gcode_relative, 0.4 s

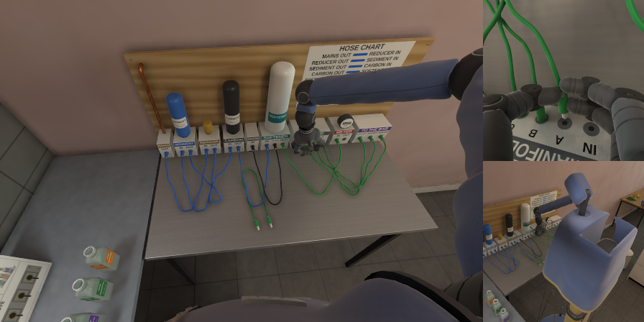R 775 -446 89, 10 -31 -94, 18 94 -29, 2, tips 0 -14 158, 15 4 160, -15 15 161. Base. Head -9 51. Camera 133 -20 889, 62 -9 -78, -16 -99 0

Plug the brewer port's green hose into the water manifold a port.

G91 G1 X6.6 Y0.2 Z1.5 A-1.4 B-0.8 C-0.4 S0.0
M100 (thumb) 0.0 -7.5 5.2
M100 (index) 0.0 6.1 4.2
M100 (middle) 0.0 6.0 3.3
